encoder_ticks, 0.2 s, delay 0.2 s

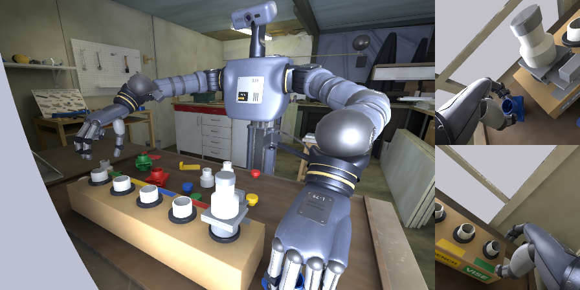R joints 79 34 -78 86 -142 66 -122, 709 -161 149, 23 -3 -97, 97 -1 23, 61, tips 15 8 124, 24 84 125, 6 85 125, -10 39 63, -22 40 56. L joints 72 37 -69 52 70 -52 3, 741 325 58, 0 0 -100, -98 18 0, 31, tips 15 -22 125, 24 -68 125, 6 -68 126, -10 -40 66, -21 -39 60. Torso joints 663. Base. Camera 972 344 321, -82 -49 -29, -51 86 0
2945,2438,1159,3026,432,2794,665,61,15,8,124,24,84,125,6,85,125,-10,39,63,-22,40,56,2866,2469,1265,2644,2849,1458,2087,31,15,-22,125,24,-68,125,6,-68,126,-10,-40,66,-21,-39,60,663,0,0,2048

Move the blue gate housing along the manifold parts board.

2955,2417,1129,3114,406,3162,1031,61,15,8,124,24,84,125,6,85,125,-10,41,66,-22,40,59,2871,2496,1261,2698,2837,1441,2127,13,18,-49,117,22,-57,122,5,-55,121,-10,-40,63,-20,-39,56,663,0,0,2048
